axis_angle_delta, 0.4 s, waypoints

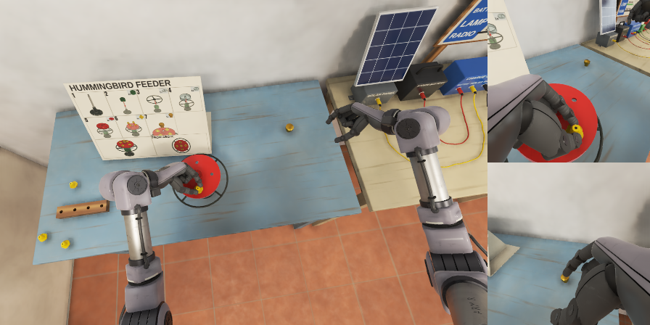R 521 -331 227, -9 62 -78, 99 0 -11, 32, tips 15 14 125, 23 78 126, 5 44 74, -11 40 66, -27 38 59. L 430 107 147, -36 -51 -78, -88 46 10, 3, tips 16 -32 124, 21 -56 126, 5 -45 62, -12 -43 56, -28 -40 51. Base. Camera 216 -8 855, 36 -5 -93, -15 -99 0

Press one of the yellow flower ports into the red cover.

right position: -0.1 0.0 0.0; thumb: 0.0 -0.1 0.0; index: 0.0 0.0 0.0; middle: 0.0 0.0 0.0; ring: 0.0 0.1 0.0; little: 0.0 0.0 0.0
left position: 0.0 -0.1 0.8; rotation: 0.86 0.50 0.08 0.5; gripper: 0.0; thumb: 0.0 -1.4 -0.4; index: -0.1 1.6 -0.7; middle: 0.0 0.0 0.0; ring: 0.0 0.0 0.0; little: 0.0 0.0 0.0
base: 0.0 0.0 0.0
